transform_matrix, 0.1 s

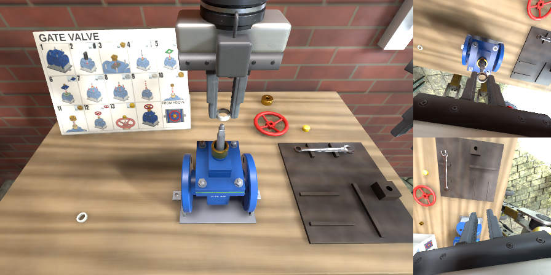R 300 -284 274, 0 0 -100, -94 -35 0, 20. L 342 -25 286, 0 0 -100, 1 -100 0, 21. Base. Head 0 49. Camera 118 0 476, 66 0 -75, 0 -100 0
right matrix: 0.347 -0.938 0.002 0.300 -0.938 -0.347 -0.002 -0.284 0.002 -0.002 -1.000 0.274; gripper: 0.020
left matrix: 1.000 0.011 -0.005 0.342 0.011 -1.000 0.002 -0.025 -0.004 -0.002 -1.000 0.286; gripper: 0.021
base: 0.000 0.000 0.000
head: 0.000 0.849

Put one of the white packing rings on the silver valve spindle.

left matrix: 1.000 0.010 -0.004 0.343 0.010 -1.000 0.002 -0.025 -0.004 -0.002 -1.000 0.278; gripper: 0.018
